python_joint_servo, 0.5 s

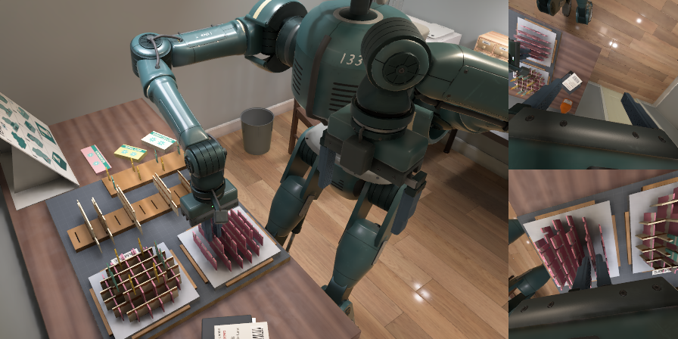R joints 92 17 -107 96 -90 73 -2, 427 -24 86, 0 0 -100, 99 -16 0, 11. L joints 132 58 -104 103 -63 107 -133, 395 284 382, 0 0 -100, 0 100 0, 110. Torso joints 392. Base. Camera 778 477 771, -53 -56 -64, -73 69 0
right.servo_j([1.600, 0.302, -1.866, 1.679, -1.569, 1.281, -0.038])
right.gripper.move(0.011)
left.servo_j([2.312, 1.005, -1.810, 1.804, -1.094, 1.859, -2.319])
left.gripper.move(0.110)
torso.move(0.392)
base.move(0.000, 0.000, 0.000)

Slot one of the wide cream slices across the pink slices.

right.servo_j([1.623, 0.310, -1.849, 1.693, -1.547, 1.303, -0.039])
right.gripper.move(0.018)
